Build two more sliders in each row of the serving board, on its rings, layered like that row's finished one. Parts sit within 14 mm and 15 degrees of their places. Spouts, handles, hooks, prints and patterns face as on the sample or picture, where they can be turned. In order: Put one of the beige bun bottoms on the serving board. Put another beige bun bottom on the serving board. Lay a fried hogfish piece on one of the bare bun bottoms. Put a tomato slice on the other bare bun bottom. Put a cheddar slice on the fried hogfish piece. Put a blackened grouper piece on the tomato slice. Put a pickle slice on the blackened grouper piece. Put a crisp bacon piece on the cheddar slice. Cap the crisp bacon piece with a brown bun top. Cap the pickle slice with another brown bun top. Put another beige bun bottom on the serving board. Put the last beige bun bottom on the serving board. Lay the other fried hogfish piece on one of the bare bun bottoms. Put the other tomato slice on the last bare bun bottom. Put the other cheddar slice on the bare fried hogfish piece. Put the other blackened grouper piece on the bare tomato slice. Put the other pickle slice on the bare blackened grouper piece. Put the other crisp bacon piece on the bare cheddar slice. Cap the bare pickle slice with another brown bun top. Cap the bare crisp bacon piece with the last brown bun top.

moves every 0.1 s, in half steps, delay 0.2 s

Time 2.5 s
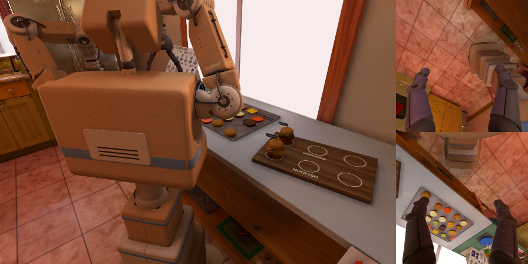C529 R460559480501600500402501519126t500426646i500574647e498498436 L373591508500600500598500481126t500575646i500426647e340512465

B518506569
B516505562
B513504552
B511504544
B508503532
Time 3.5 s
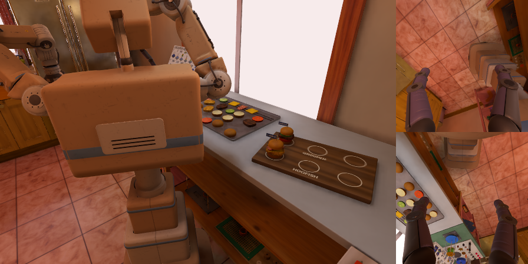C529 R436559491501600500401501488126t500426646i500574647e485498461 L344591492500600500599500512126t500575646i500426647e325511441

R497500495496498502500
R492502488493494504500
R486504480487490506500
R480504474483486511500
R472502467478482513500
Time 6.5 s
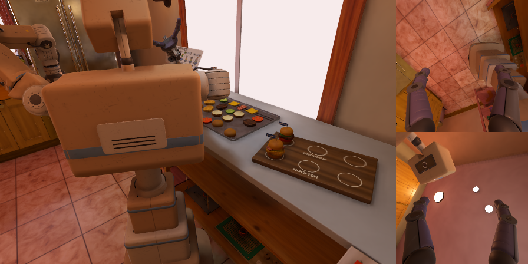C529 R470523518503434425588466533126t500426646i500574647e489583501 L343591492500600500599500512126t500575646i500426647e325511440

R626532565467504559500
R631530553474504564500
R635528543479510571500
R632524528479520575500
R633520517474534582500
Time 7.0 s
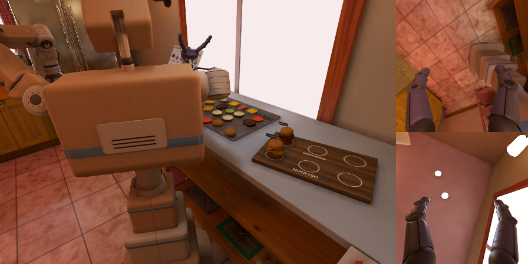C529 R508534537541427446591534524126t500426646i500574647e488583501 L343591492500600500599500512126t500575646i500426647e325511440

R634514505462548590500
R633510494452558597500
R632514484441560607500
R623524477437554612500
R607542474432546616500
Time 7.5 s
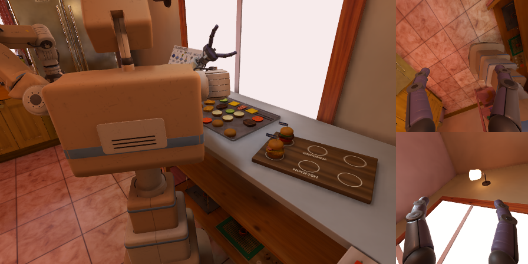C529 R543540537567453443529588462126t500426646i500574647e490571504 L343591492500600500599500512126t500575646i500426647e325512440

R592560474430536620500
R567574478431522617500
R545584478431510617500
R528594480431498621500
R517596480433488627500
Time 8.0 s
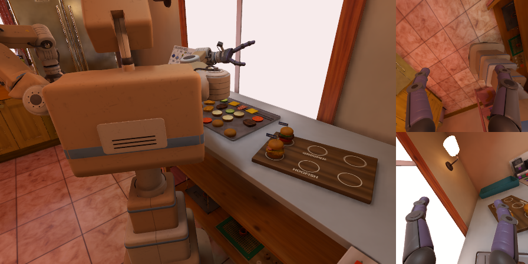C529 R562561532581497442444521420126t500426646i500574647e491556505 L343591492500600500599500512126t500575646i500426647e325512440

R511586481442478622500
R510574479456470613500e522432491
R512562479474466600500e518440487
R510550479488466589500e522446489
R507538483497464580500e527446487
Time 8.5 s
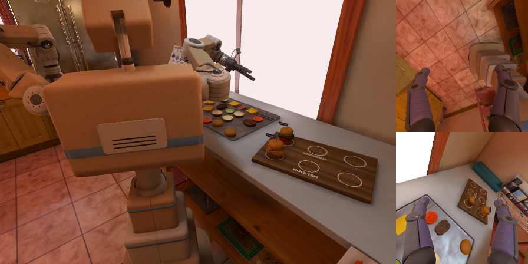C529 R565584528568555452490442419126t500426646i500574647e495539503 L343591492500600500599500512126t500575646i500426647e325512440

R505528488506466571500e529448486
R500522496512466561500
R496514502518468549500
R496506504523470542500
R494502505524472535500
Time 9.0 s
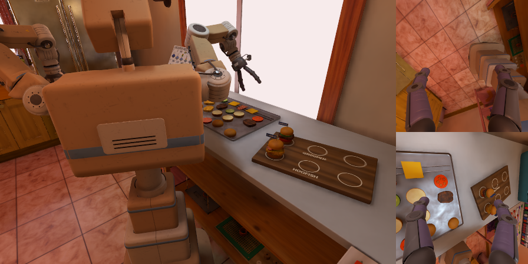C529 R564591527541587473543456421126t500426646i500574647e500527500 L343591492500600500599500512126t500575646i500426647e325512440

R490498507524474531500
R492492511523478524500
R494490510522482518500
R495490507519484515500
R495490507517486512500
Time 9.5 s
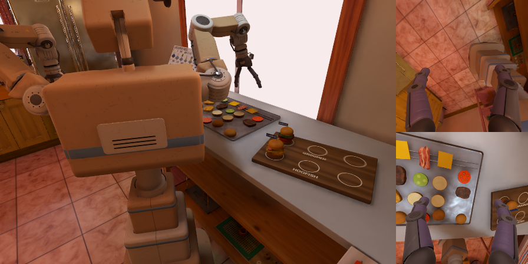C529 R561591531520598501568487428126t500426646i500574647e504520497 L344591492500600500599500512126t500575646i500426647e325512440

R496492506513490509500
R497492504510494506500
R498494501506496504500
hold
hold
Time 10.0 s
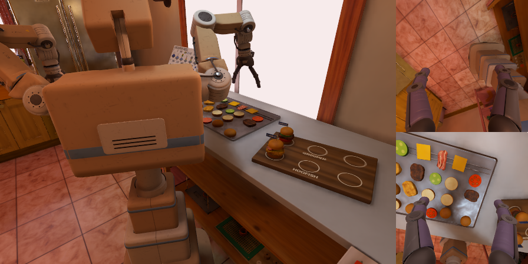C529 R559589533511598513575500434126t500426646i500574647e506517495 L344591492500600500599500512126t500575646i500426647e325512440

hold
hold
R503498496
R502496495
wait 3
R501512502502498499500t500509500i500491500e496502500
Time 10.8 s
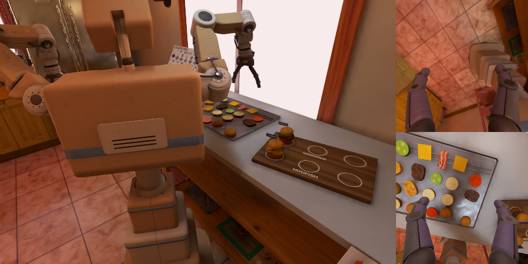C529 R560589533511598513575500434126t500426646i500574647e506517495 L343591492500600500599500512126t500575646i500426647e325512440

R498526505503498496500t500512500i500488500e490504503
R494542510504498496500t500511500i500489500e483518511
R492558515506496495500t500508499i500490499e478534520
R489572519508496494500t500507500i500489500
R490576521508496494500t500506500i500489500
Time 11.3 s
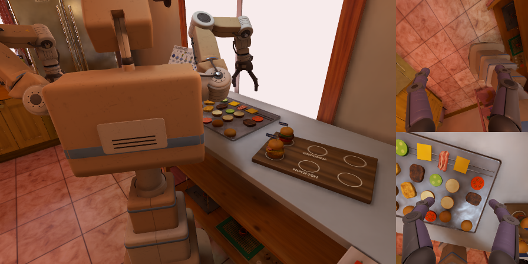C529 R558599536514598516576500435105t500439646i500560647e503520497 L343591492500600500599500512126t500575646i500426647e325511440

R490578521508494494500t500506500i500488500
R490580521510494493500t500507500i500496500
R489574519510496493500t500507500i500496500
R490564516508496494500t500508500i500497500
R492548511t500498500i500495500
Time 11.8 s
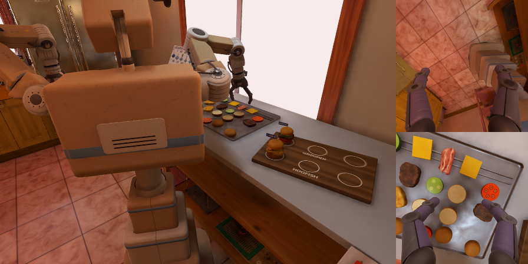C529 R555622543519595525579500439081t500450646i500548647e497535503 L343591492500600500599500512126t500575646i500426647e325511440

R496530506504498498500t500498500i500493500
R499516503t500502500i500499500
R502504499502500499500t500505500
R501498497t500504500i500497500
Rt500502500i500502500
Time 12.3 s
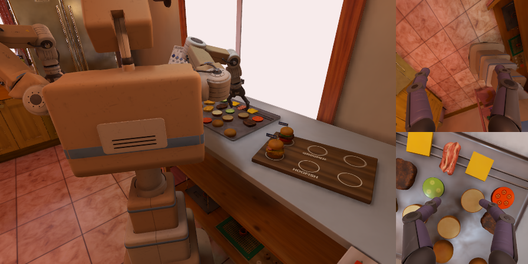C529 R555628544520594527580500440074t500453646i500544647e495541504 L343591492500600500599500512126t500575646i500426647e325511440

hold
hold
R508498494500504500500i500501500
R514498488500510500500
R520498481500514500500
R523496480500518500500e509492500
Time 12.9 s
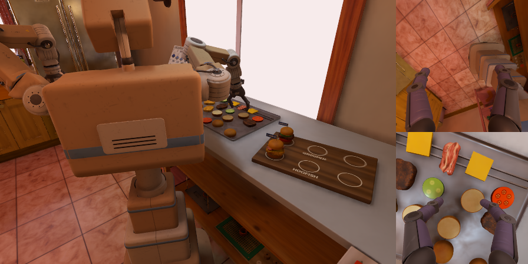C529 R555628544521594527579500438074t500454646i500545647e496541504 L343591492500600500599500512126t500575646i500426647e325511440

R520496481500516500500
R515498486500512500500
R509498491
hold
hold
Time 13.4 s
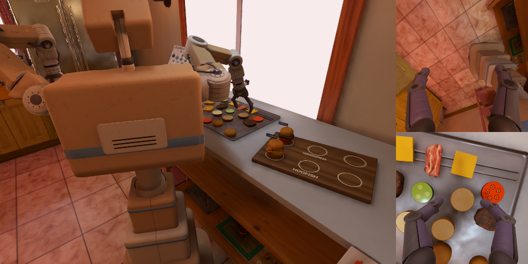C529 R560628540524594524570500429074t500454646i500545647e497540505 L343591492500600500599500512126t500575646i500426647e325512440

hold
R502514499502502499500
R502530499
R501536497
R501536497
